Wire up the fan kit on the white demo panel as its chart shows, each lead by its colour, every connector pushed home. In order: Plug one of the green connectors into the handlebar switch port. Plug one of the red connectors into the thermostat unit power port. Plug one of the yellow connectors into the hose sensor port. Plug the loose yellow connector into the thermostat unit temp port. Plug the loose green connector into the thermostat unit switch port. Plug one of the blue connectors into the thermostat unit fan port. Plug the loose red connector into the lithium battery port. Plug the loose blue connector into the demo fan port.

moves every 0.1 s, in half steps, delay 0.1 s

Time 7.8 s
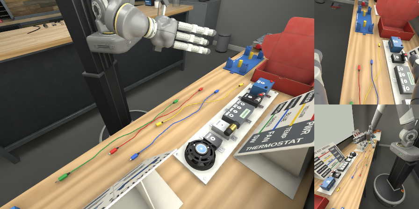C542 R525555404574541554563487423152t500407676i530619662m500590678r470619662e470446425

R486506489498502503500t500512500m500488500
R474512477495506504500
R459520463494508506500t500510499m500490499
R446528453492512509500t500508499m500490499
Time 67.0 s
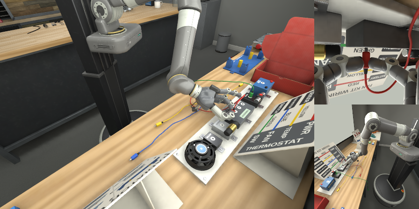C542 R576620363586541471533498594006t500483657i530603673m500513660r470595676e525504428

R500514500
R499518502e506518501
R499520502e506520501
R502522501e504520498
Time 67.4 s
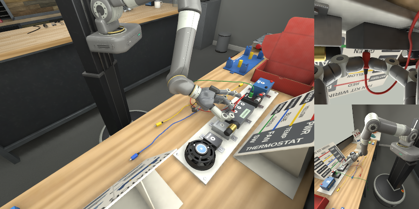C542 R576621363586541471533498594006t500483657i530603673m500513660r470595676e526506429

R502520501e504518498
R499518502
hold
hold
R500514500
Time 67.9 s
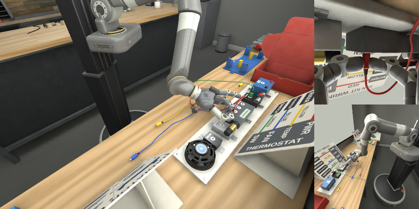C542 R576621363586541471533498594006t500483657i530603673m500513660r470595676e526506429

R500508500
R499502502
R500496500
R500496500
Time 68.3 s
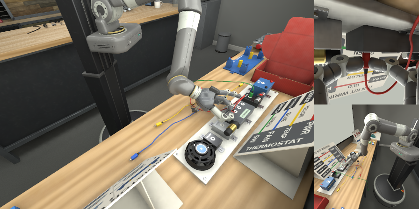C542 R576621363586542471533498594006t500483657i530603673m500513660r470595676e526505429

Rt500514492m500476485r500499501
Rm500475484
Rt500515491m500474483r500499500
Rt500511494i500504498m500480488
R500498500t500504498i500501499m500492497r500501500
R500500500t500499500i500499500m500501500
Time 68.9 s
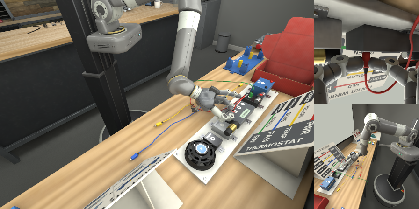C542 R576621363586541471533498594006t500483657i530604673m500513660r470594676e526505429

Rt500498500i500499501m500502500
Rt500497499m500503499
Rt500496500m500503500
Rt500493501i500510493m500507499r500513492
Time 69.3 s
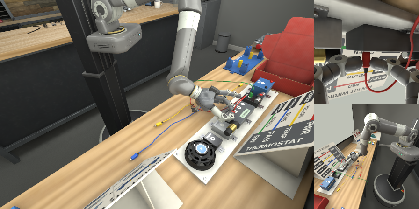C542 R576621363586541471533498594012t500481657i530604673m500516660r470595677e526505429

Rt500495501i500511492m500506500r500516491
Rt500498501i500516488m500504500r500517490
R499498502i500512491r500516489
R495484501i500510492r500513490
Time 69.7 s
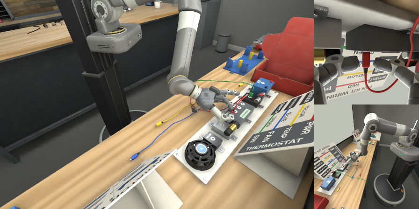C542 R576621363586541471533498594022t500476658i530616664m500522660r470612667e526505429

R487466499i500506495r500510491
R479446499501498503500r500506495e485452509
R472430499500496504500e479434515
R464418501498494511500
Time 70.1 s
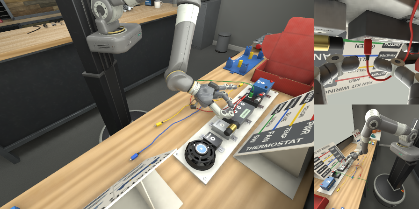C542 R573612363586543472532499595022t500476658i530624658m500522660r470624658e523494431

R457412502498492518500r500501500
R452422501499488525500
R452440501498486529500
R455462501496484533500e458436523
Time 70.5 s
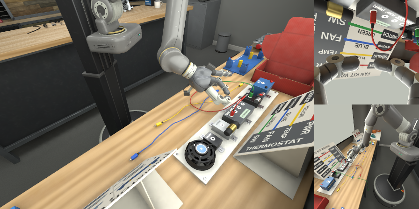C542 R563595364580555477525505597022t500476658i530624657m500522660r470625657e511473435

R460480501498484534500
R463492503498484534500
R461502502497484536500
R461510502497484536500
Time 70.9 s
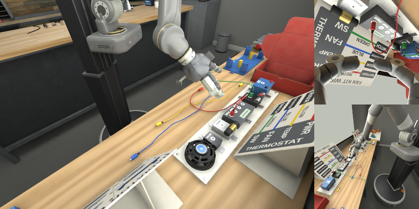C542 R553591364567573484511511599022t500476658i530624657m500522660r470624658e505464439

R461514499495486535500
R455520501495486535500
R451524500498486534500
R443530501498484534500
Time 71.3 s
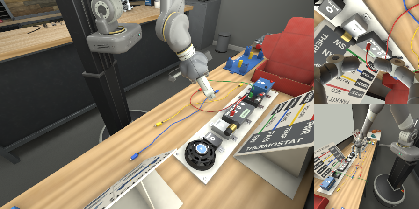C542 R543595365548587489496515599022t500476658i530624657m500522660r470624658e505464442

R434534500497484536500
R427538500495486535500
R420542500495486535500
R418544499498484534500
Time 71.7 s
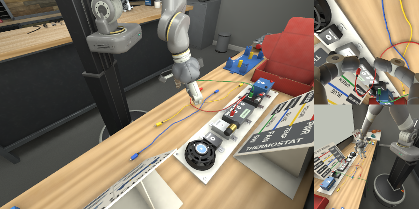C542 R527603365525596491481515597022t500476658i530624657m500522660r470624658e510468443

R422542497498484534500
R430538495495486535500
R439534496495486535500
R450530498495486535500
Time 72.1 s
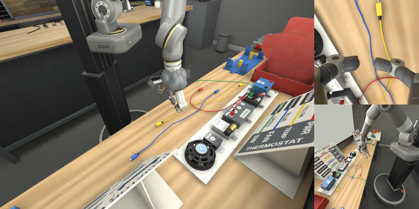C542 R510612365501600490466510594022t500476658i530624657m500522660r470624658e517477445

R456528495495484535500
R463526496497484536500
R467526496496486533500
R473528498497488528500
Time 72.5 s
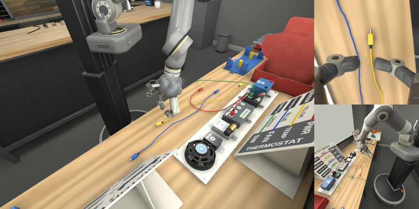C542 R500618364477596487453501588022t500476658i530624657m500522660r470624658e526491451

R478530498496490526500
R486532496497492520500
R491532499498494511500
R496520500500498504500
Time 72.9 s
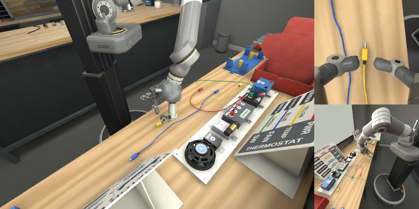C542 R495624363462591483447494585022t500476658i530624657m500522660r470624658e531504454

hold
hold
R500512500
R500524500
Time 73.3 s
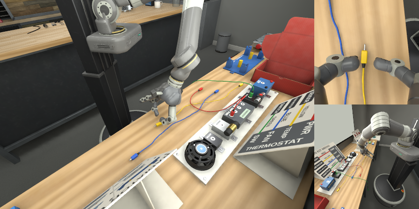C542 R495626363461591482447494585022t500476658i530624657m500522660r470624658e531505454

R499528497500502500500
R501528498
R500526500498502499500
R499522502
